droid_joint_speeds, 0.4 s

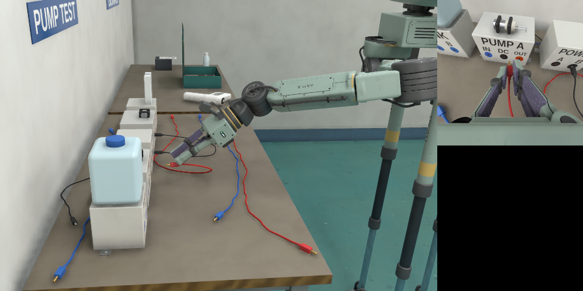R joints -86 101 101 113 135 41 -70, 809 285 92, 78 20 -59, 27 -96 3, 11. Torso joints 569. Base. Camera 700 1271 512, 1 -93 -36, -100 -2 2

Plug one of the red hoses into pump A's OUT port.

[0.15, -0.04, 0.18, -0.19, 0.00, -0.31, 0.23, 1.00, 0.001, 0.000, 0.000, 0.000]
